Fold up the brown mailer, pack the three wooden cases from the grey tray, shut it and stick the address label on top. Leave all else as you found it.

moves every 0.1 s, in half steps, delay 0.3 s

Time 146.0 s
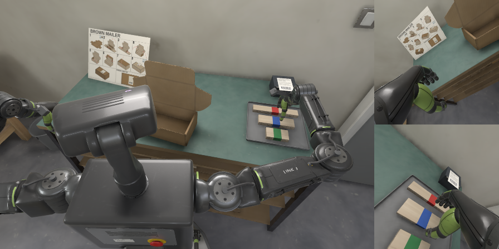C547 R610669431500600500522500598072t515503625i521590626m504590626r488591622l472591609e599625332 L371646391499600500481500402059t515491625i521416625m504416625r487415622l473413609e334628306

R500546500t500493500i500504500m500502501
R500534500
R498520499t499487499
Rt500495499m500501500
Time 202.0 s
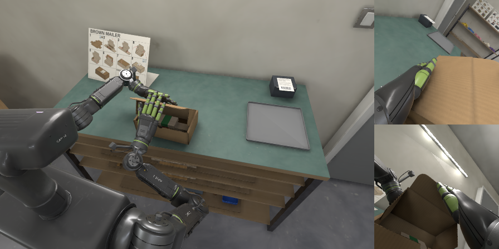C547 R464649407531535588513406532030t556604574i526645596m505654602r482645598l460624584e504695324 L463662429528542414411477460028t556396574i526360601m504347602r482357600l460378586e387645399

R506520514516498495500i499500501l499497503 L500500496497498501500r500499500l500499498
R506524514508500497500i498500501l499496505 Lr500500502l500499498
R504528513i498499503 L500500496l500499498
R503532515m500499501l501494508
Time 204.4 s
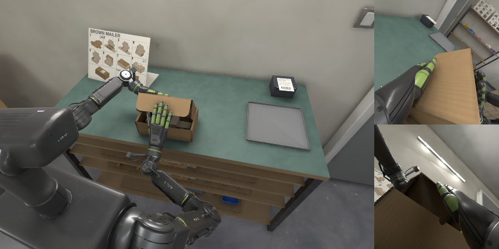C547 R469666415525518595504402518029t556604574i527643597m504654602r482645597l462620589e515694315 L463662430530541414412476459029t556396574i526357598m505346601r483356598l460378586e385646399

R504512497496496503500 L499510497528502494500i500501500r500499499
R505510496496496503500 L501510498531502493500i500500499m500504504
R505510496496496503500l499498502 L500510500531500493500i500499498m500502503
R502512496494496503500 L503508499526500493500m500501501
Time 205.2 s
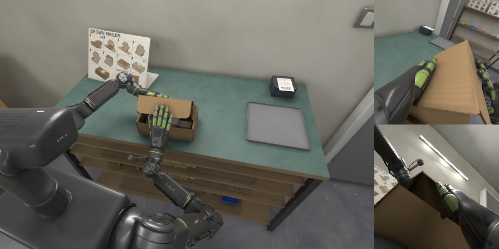C547 R469670413521524595505403523030t556604574i527644596m505654602r482645597l460622586e517695312 L463668430532565431411497455028t555396574i527357597m504350605r482355598l460378585e375651398

R497512480471500508500i500499502e504498502 L505500491515502497500m503500500
R497512480471500508500i500497503r500498502l500501499 L505502491517502498500
R496510478469500508500r500498503l501502498 L507504490522502498500
R495506475467500508500i500497503m500495506 L506506488522502496500m501500500
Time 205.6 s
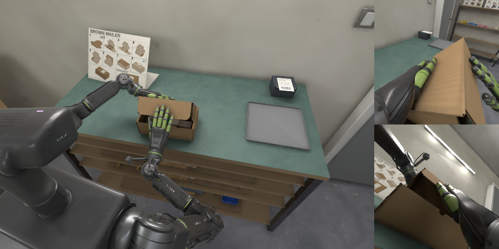C547 R469672410520538591508407537032t556604574i527645595m505656599r482646596l460621587e517695310 L465669430533572439410504456029t555396574i527357597m503348603r482355597l460378585e373651398

R493506474465500507500i500497503r501498502 L506508488524502497500
R494506481470500505500i500497504m500494508r501500500l500501499 L506508488522502498500
R497504492482500504500m501493508r500500499 Lt502501500
R500502500i500500501m502491510 L502504492504502500500m499500500
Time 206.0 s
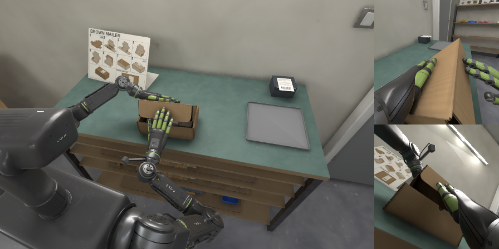C547 R468675405517556581513417554032t556604574i527644596m504657597r482645597l460622586e517695311 L466670429534580450410512458029t555395574i527357597m505347602r482355597l460378585e370652398

Ri500502498m503491509 L501504494
Lt503502501
Rm504493508 Lr500500501
R501506507m504493508
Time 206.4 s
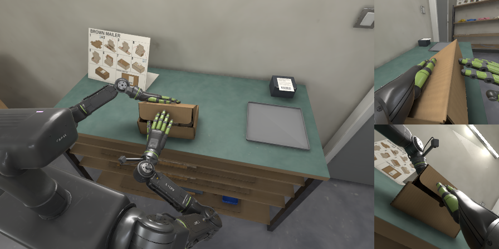C547 R467675401516565575515424563029t556604574i527642599m502655600r482644598l460623585e515695312 L467670428534584457410517461029t554395574i526356596m505346601r482355597l460378585e368653398

R502508513 Lt501501501i501501501
R502510517m505493508 Lm500501501
R504508518 Li501501502r501501501
R504506513 L501504494
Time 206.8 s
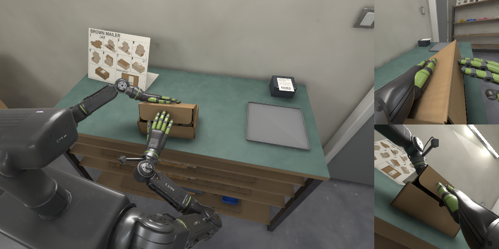C547 R467676402516565575515424563030t556604574i527643597m503654601r482644597l460623585e515695312 L467671428535584458410517460030t555396574i526356596m504346601r482354597l460378585e368653397

Lm501502502
R501504507 Li500501501
Lt502500500i500501501r501501500
R502504505491498500500 Lm501502503
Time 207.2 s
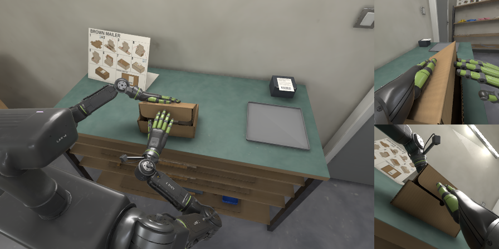C547 R467677404516564575515423562030t556604574i527643597m505654601r482644597l460623585e515695312 L467670429535584458410518460030t554396575i527356596m504346601r482354597l460378585e368653397

Lt503501500i500500499r501501501
R503504499488496501500m503493507e511488508 L502508496506500501500t503501500i501500500r500502502
R506506489486494502500 L503512499514496498500i501501501
R507508486483492502500m502492507 L504514500520494497500i500501501
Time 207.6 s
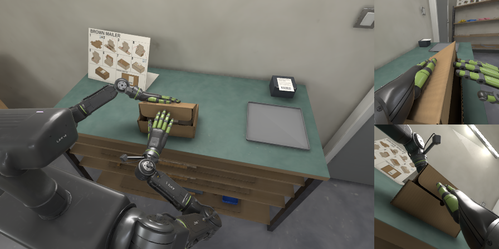C547 R467677404516564575515424563030t556604574i527643597m505654601r482644597l460623585e515695312 L467670429535584458410518460030t555396574i527356596m504346601r482355596l460378585e368653397

R507508483483492502500 L504514500522494498500t502501500r500500501
R504506484483494502500 L504514502522496498500
R501506485486496502500m499494505 L502516501520498497500t501501500
R500504487488500501500m499496504 L502516501520500497500t500500501m501501501e486504497
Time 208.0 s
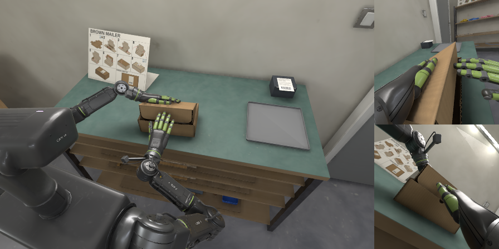C547 R468678402513569572513427567028t556604574i527643597m506651604r482644597l460623585e518694311 L467672430538586467412523459030t557397574i527356597m504347602r482355597l460377585e366654397

R498502487490500502500 L501516503522500498500
R498500490m498500500 L499510502516500499500
R500498496497500501500m499505496 Lt498499500m499499499
Rm499506495 Lm499499498
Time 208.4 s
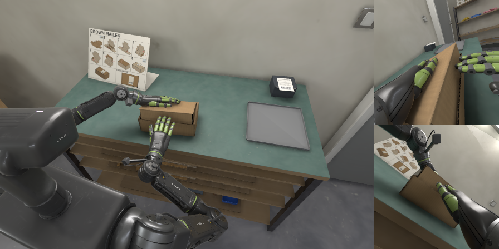C547 R468680398510575565512434574026t556604574i527643597m506646609r482644597l460623585e520693311 L468675432541590482413532462030t558397574i527357597m505348603r482355598l460377585e362656396

Rm499505495 Lt498499500
Rm499504496 Lt498499500m500499499
R499498488 L500512500510498498500
R499498477500498500500 L501522503525498495500t499500500
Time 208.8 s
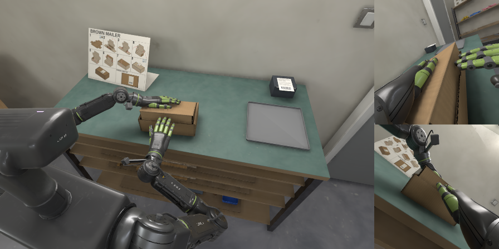C547 R468680397510576564512435575028t556604574i527643597m505650606r482644597l460623585e520693311 L468676432541590487413534464030t557397574i527357597m505347603r482355598l460377585e361656396

R503496472500496500500 L500526504532498494500t501500500
R510496476500494500500 L501526507534498495500t499500500
R514496478500494500500 L502526510534500495500
R513494480500494500500e531484480 L502526514532500494500t499500500
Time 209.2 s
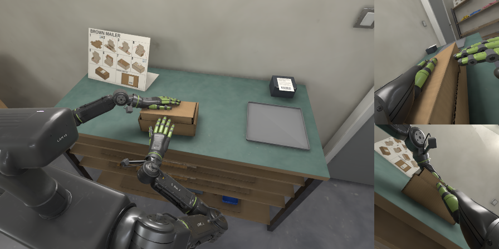C547 R468680394509576564511436576030t556604574i527643597m504654602r482644597l460623585e521693308 L468679433543590498414540468029t555396574i527357597m505346602r482355598l460377585e359658394

R509496487500494500500 L501520512522498496500t498499500r500500499
R503498495 Lt497499500
L499504502t499500500
L499488502t501501500
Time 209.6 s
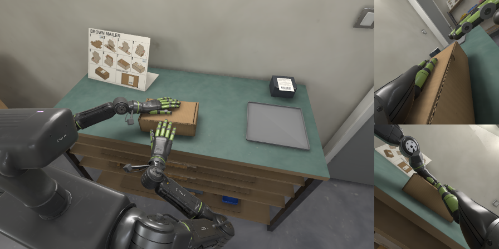C547 R471680390507576564508435576030t556604574i527643597m504654602r482644597l460623585e526691305 L469683436546587517416549477030t556396574i527357597m505346602r482355598l460377585e358661393

L500452500t501500500
R501496498 L498414499t502500500
R523484508504506500500 L468422497500500500500
R556468522510512498500 L427458493496500500500
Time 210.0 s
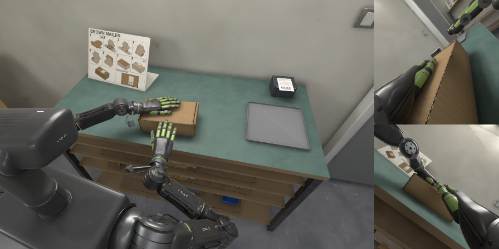C547 R471680390506577564507436576030t556604574i527643597m504654602r482644597l460623585e527690304 L469681437545587521416549478029t554396574i527357597m505346602r482355597l460377585e357660393

R574462536511518497500 L402478494493500501500t501501500e414478478
R578468541508520497500 L395482493493500501500
R580472542507516499500 L398482492495502502500t499500500
R585476540505512498500e531470496 L399484490492502503500t499500500
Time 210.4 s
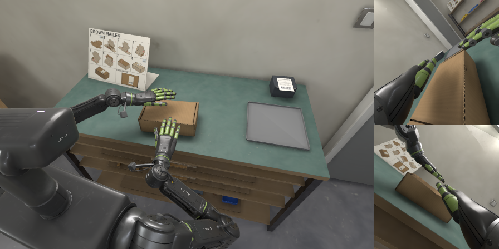C547 R477676393509574566510433573030t556604574i527643597m504654602r482644597l460623585e529688304 L461668436546587520416550478029t556396574i527357597m505346602r482355597l460377585e351655393

R591480534505504498500e541460481 L398486488495498502500
R592486527504496500500e550454461 L399490486495492502500
R595490525504492500500 L399492481497488501500t501500500
R596492523505490498500 L398496479499486502500
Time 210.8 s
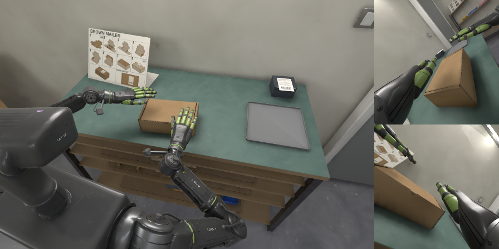C547 R495670403518571568518429568030t556604574i527643597m504654602r482644597l460623585e535683304 L439664434545588516416548476030t555396574i527357597m505346602r482355597l460377585e332651385

R596492523505488498500 L399498477499484502500
R594490524504488500500 L403498479499482502500
R566490516 L433498485499488502500
R527494505502498501500 L474498493
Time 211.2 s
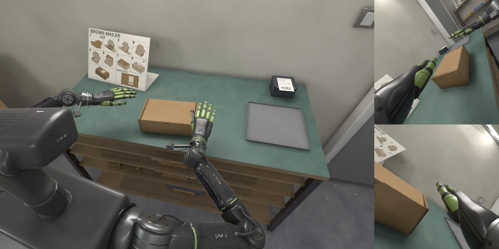C547 R516668410515569571514427567030t556604574i527643597m504654602r482644597l460623585e545673295 L416663430544588518418547468030t556396574i527357597m505346602r482355597l460377585e315644371

hold
hold
L500498500
hold
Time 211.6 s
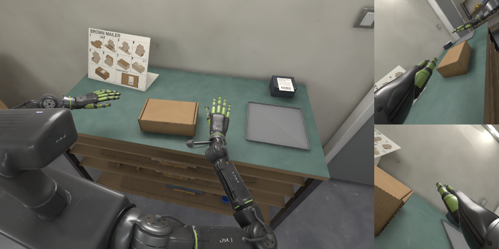C547 R529666413511567573510426566030t556604574i527643597m504654602r482644597l460623585e549666291 L402663427542588522421547461030t556396574i527357597m505346602r482355597l460377585e306636359

R498500499
R497500501
hold
hold
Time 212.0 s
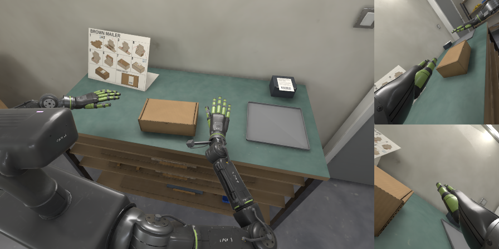C547 R529666414511567573510426566030t556604574i527643597m504654602r482644597l460623585e549667291 L402663427542588521421547461030t556396574i527357597m505346602r482355597l460377585e306636359

hold
B501497500
B503491500
B506483500
B509475500
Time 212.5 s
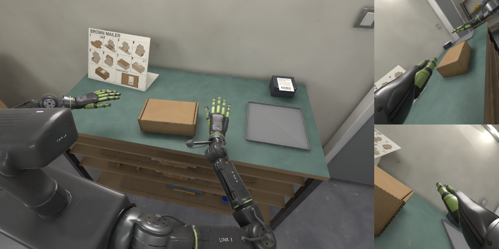C547 R529667414511567573510426566030t556604574i527643597m504654602r482644597l460623585e549667292 L402663427542588521421547461030t556396574i527357597m505346602r482355597l460377585e306636359

L507498499500500500500 B511468500
B514461500
L501498498 B516454500
B518449500
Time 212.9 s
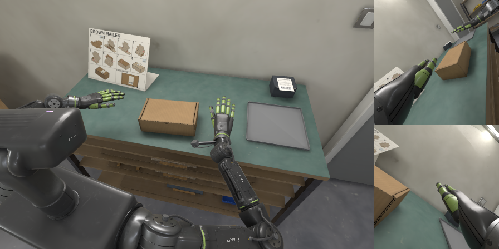C547 R536666414511567574510426566030t556604574i527643597m504654602r482644597l460623585e556667291 L408663427542588521421547461030t556396574i527357597m505346602r482355597l460377585e313636359

R501500498 B519444500
B521440500
B522437500
B523435500
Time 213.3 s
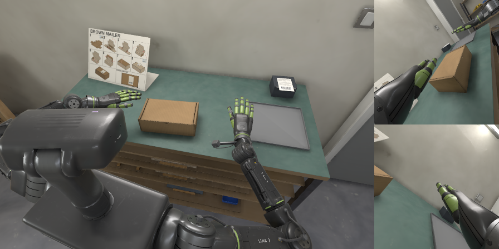C547 R557666413511567573510426566030t556604574i527643597m504654602r482644597l460623585e577667291 L429663426542588521421547461030t556396574i527357597m505346602r482355597l460377585e334636358

B523434500
B522435500
B522436500
B522437500
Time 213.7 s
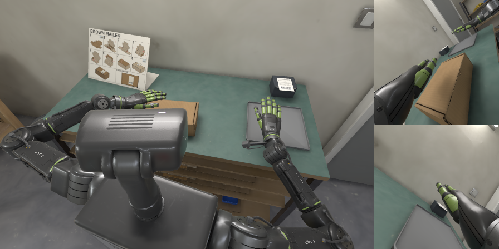C547 R590667412511567573510426566030t556604574i527643597m504654602r482644597l460623585e614667290 L462663426542588521421547460030t556396574i527357597m505346602r482355597l460377585e370636357

B521441500
B519446500
B517450500
B515456500
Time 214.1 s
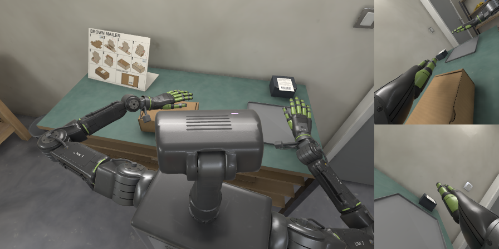C547 R620667412510567573510426566030t556604574i527643597m504654602r482644597l460623585e643667289 L492663425542588521421547460030t556396574i527357597m505346602r482355597l460377585e400636356

B513462500
B511469500
B508477500
B506485500
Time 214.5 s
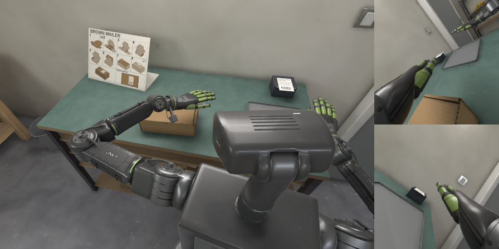C547 R642667411510567574510426566030t556604574i527643597m504654602r482644597l460623585e664667289 L515663424542588521421547461030t556396574i527357597m505346602r482355597l460377585e421636356

B503493500
hold
hold
hold
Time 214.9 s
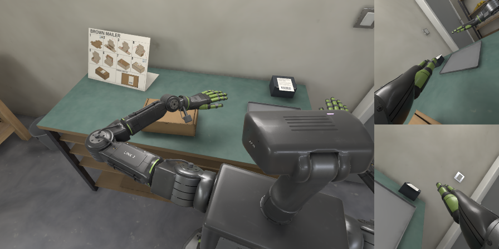C547 R652667411510567573511426566030t556604574i527643597m504654602r482644597l460623585e672667289 L525663424542588521421547461030t556396574i527357597m505346602r482355597l460377585e428636356

hold
hold
Re507486499
Re515466501
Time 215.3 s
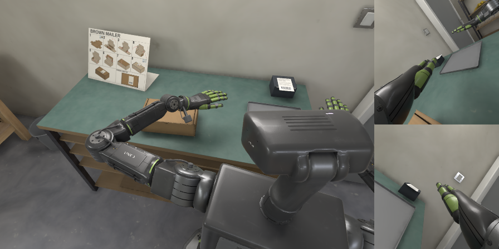C547 R651667411511567573510426566030t556604574i527643597m504654602r482644597l460623585e671667289 L524663424542588521421547460030t556396574i527357597m505346602r482355597l460377585e428636356

Re518460500
Re515462501
R501498498e515460501
Re514458503
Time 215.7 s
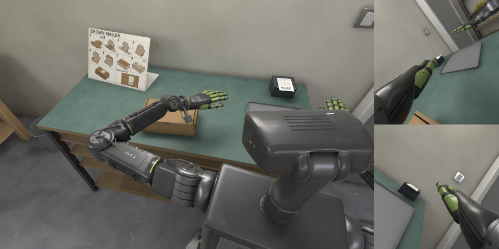C547 R651667411511567573510426566030t556604574i527643597m504654602r482644597l460623585e674661289 L524663424542588521421547460030t556396574i527357597m505346602r482355597l460377585e428636356

Re512460504
Re510462503
R501498498e509462505
Re507470504
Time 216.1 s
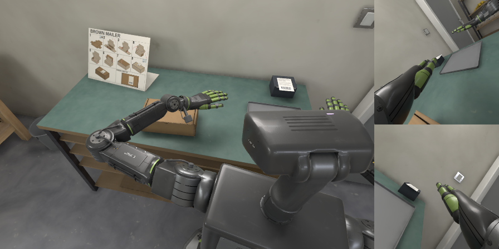C547 R651667411511567573510426566030t556604574i527643597m504654602r482644597l460623585e677653290 L524663424542588521421547460030t556396574i527357597m505346602r482355597l460377585e428636356

R501498498
hold
hold
hold
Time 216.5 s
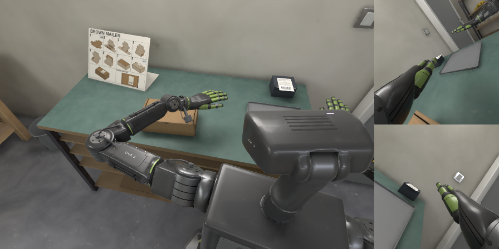C547 R652667411510567573510426566030t556604574i527643597m504654602r482644597l460623585e678647290 L524663424542588521421547460030t556396574i527357597m505346602r482355597l460377585e428636356

Rt512490506i498495506m500490510r500498503
Rt523464522i494483516m499452524r501474519l501490509
Rt512434540i490475520m500407507r504423517l507454519
Rt476413544i491468520m502405467r507401479l516423498
Rt445416530m503439449r507426450l516430469
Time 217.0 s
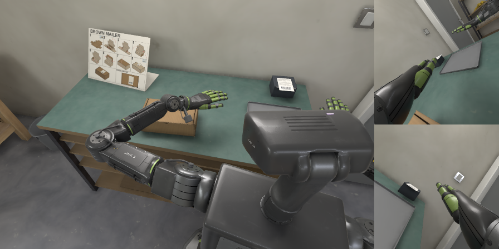C547 R652667411510567573510426566030t558603575i526643598m504652604r482644598l460623585e678647290 L524663424542588521421547460030t556396574i527357597m505346602r482355597l460377585e428636356

Rt450446512r504470452l506460460
Rt471471499l505490473
R501498498t489488497r500500494l504500490
Rt492495498l502500496
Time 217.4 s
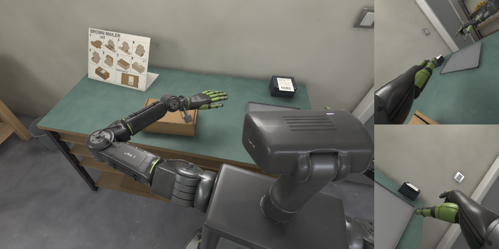C547 R651667411510567573510426567047t550517624i516610622m505547588r489543588l472549588e678647290 L524663424542588521421547460030t556396574i527357597m505346602r482355597l460377585e428636356

R495494506502502501500t494508500i500487502
R476482537507502499500t496511501i500481502l501500499
R455472569510502498500t499516501i500483501
R446466582511502497500t500514500i500487500e473512594
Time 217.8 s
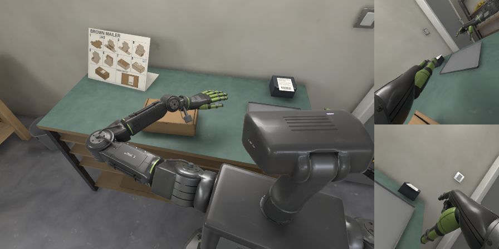C547 R652667411511567573510426566072t518488623i515606623m506543575r490540566l478539561e678647291 L524663424542588521421547460030t556396574i527357597m505346602r482355597l460377585e428636356

R444464581511502497500t500513500i500487500
R444464581513502498500t500512500i500487500
R445464580513502498500t500512500i500489500
R448464579513502498500t500510500i500495500e449506584
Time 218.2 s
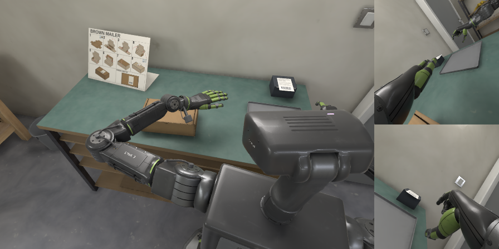C547 R643662424512563577510422562046t515504624i515586625m506543575r490540566l479539560e674650305 L524663424542588521421547460030t556396574i527357597m505346602r482355597l460377585e428636356

R454474580513502498500t500499500i500499500e445502580
R478512577t500510498i501487497m500500498r500500499l500500498
R504550574t500503500i500498500m500501500r500500501l500500499
R519572568r500500501
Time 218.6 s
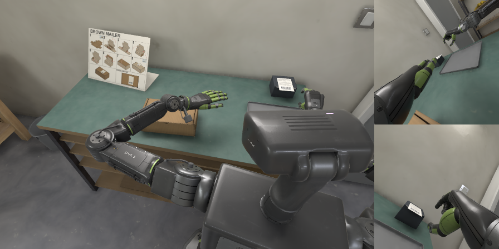C547 R631654442514556582510417555025t515518624i515573625m506543574r490540566l479539560e664652324 L524663424542588521421547460030t556396574i527357597m505346602r482355597l460377585e428636356

R516570556t501511498i501492498m500500499r500500499
R509544530t500500501i499502500m500500501r500500499l500500501
R503514506
Rt499494501m500500501r500500501
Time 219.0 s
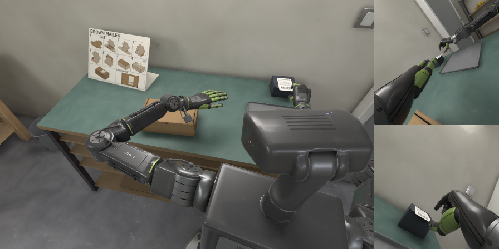C547 R629664461515553583510415552019t515523624i516570625m506544574r490540567l478539559e648659337 L524663424542588521421547460030t556396574i527357597m505346602r482355597l460377585e428636356

Rl501500500
hold
hold
R504498497
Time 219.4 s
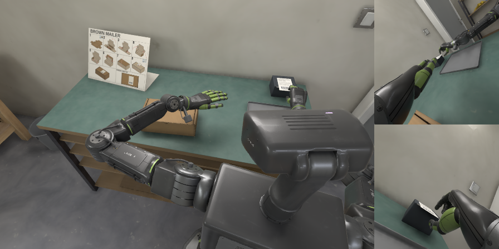C547 R630668463515553583510415552018t515523625i515570625m506544575r490540566l478539560e647661338 L524663424542588521421547460030t556396574i527357597m505346602r482355597l460377585e428636356

R505498496
hold
hold
R502498501
R506498519501500498500
